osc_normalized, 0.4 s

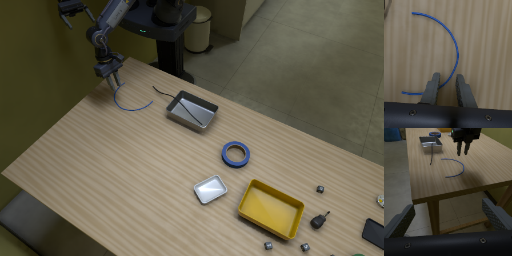R 408 -121 974, 32 84 -43, 95 -29 13, 110. L 608 226 897, 11 24 -97, 99 -8 10, 25. Base. Camera 1184 919 1763, -51 -27 -81, -49 87 1

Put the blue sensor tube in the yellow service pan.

[-0.001, -0.002, 0.000, 0.000, 0.000, 0.000, -1.00, 0.135, -0.055, -0.116, 0.149, 0.105, -0.133, 0.54, 0.000, 0.000, 0.000]
